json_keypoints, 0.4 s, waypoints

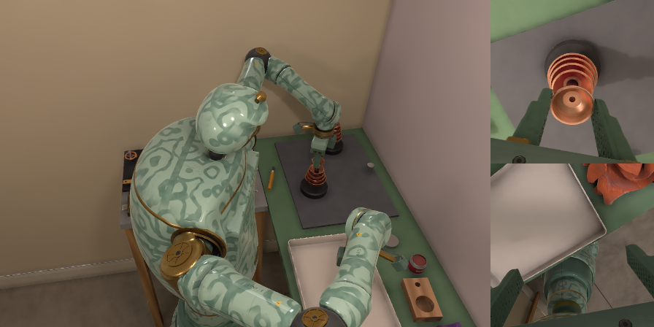R 395 -116 263, 0 0 -100, 0 -100 0, 110. L 295 409 158, 0 -1 -100, 17 98 0, 42. Base. Camera 247 -686 1168, -14 71 -69, 98 19 0
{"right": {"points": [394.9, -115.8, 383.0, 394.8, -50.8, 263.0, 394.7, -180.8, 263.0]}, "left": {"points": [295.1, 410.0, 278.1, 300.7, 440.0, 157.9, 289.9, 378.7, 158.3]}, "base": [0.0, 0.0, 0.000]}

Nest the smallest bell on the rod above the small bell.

{"right": {"points": [395.1, -115.8, 382.9, 395.0, -50.9, 262.8, 395.0, -180.9, 262.9]}, "left": {"points": [295.8, 410.3, 273.4, 301.0, 437.6, 153.2, 291.1, 381.7, 153.5]}, "base": [0.1, 0.0, 0.000]}
